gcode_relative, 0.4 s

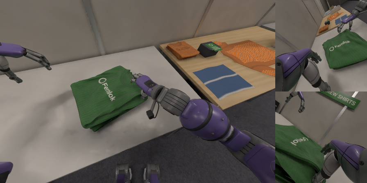R 457 2 897, 40 28 -88, 71 51 48, 84, tips 15 -2 124, 21 97 125, 4 97 125, -12 97 121. L 442 413 1022, 0 0 -100, -74 67 0, 85, tips 15 3 124, 21 -97 125, 4 -97 126, -12 -97 122. Base. Head 0 54. Camera 169 0 1273, 59 0 -81, 0 -100 0

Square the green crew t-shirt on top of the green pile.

T1 G91 G1 X7.8 Y5.0 Z0.2 A0.0 B0.0 C0.0 S85.2
T2 G91 G1 X0.0 Y0.0 Z0.0 A0.0 B0.0 C0.0 S84.9
